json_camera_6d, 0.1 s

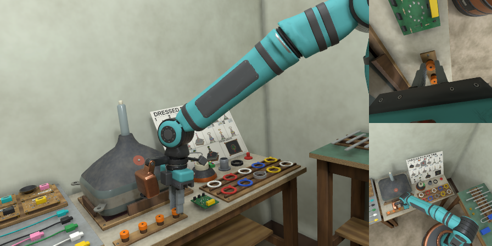R -23 248 821, 0 99 13, 58 10 -81, 22. Camera 433, -10 -97 -20
{"arm": {"position": [-0.023, 0.248, 0.821], "rotation": [0.818, -0.073, 0.570, 0.575, 0.102, -0.812], "gripper": 0.022}}

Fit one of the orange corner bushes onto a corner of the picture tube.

{"arm": {"position": [-0.024, 0.244, 0.820], "rotation": [0.818, -0.074, 0.571, 0.575, 0.101, -0.812], "gripper": 0.014}}
